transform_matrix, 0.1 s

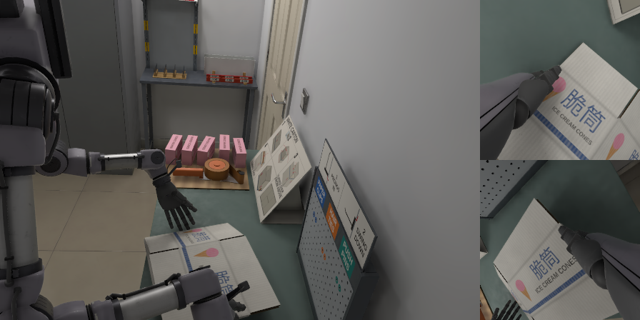R 386 -274 1021, 7 97 -23, 35 -24 -90, 29, tips 56 104 74, 30 143 97, 5 153 102, -20 141 101, -44 120 88. L 393 91 941, 7 -96 -26, -38 -26 89, 28, tips 56 -104 74, 30 -143 97, 5 -151 104, -20 -140 102, -44 -120 88. Base. Camera 161 -854 1803, 34 77 -53, 93 -36 8
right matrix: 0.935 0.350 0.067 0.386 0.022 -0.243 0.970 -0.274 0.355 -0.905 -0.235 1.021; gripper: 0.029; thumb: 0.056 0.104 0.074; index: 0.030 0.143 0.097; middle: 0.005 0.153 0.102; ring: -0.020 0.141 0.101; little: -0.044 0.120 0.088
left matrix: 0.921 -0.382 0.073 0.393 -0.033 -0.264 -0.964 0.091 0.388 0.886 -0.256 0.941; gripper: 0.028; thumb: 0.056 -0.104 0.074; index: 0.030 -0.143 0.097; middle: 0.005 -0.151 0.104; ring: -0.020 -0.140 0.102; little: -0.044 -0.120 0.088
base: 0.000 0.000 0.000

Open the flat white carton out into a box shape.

right matrix: 0.940 0.338 0.051 0.381 -0.001 -0.146 0.989 -0.260 0.342 -0.930 -0.137 1.021; gripper: 0.014; index: 0.030 0.144 0.096; middle: 0.005 0.134 0.119; ring: -0.018 0.130 0.111; little: -0.044 0.122 0.086
left matrix: 0.939 -0.341 0.049 0.384 0.001 -0.140 -0.990 0.071 0.344 0.930 -0.131 0.938; gripper: 0.013; thumb: 0.056 -0.105 0.074; middle: 0.005 -0.131 0.120; ring: -0.018 -0.124 0.115; little: -0.044 -0.122 0.086
